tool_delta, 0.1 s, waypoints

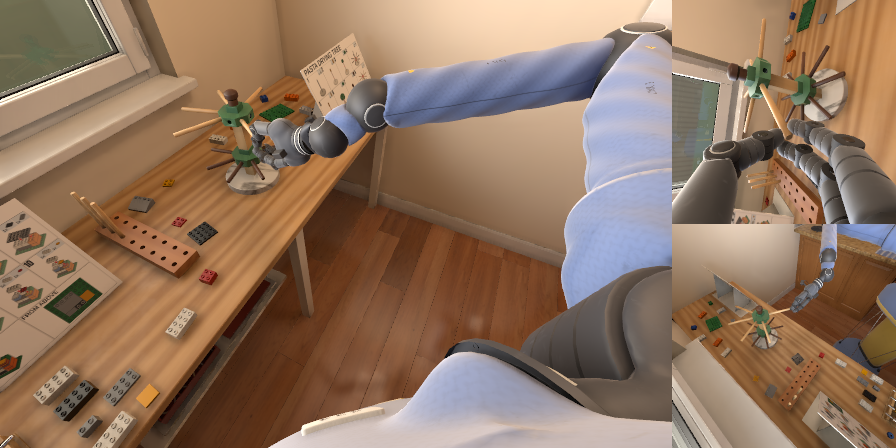R -191 443 634, -67 47 57, 48 86 -15, 0, tips 0 -11 176, 15 14 178, -15 2 175. Base. Camera 688, 0 76 65, 100 0 0

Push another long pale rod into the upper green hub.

R503497507500499500500t500511496i500482492m500497498 B499500500
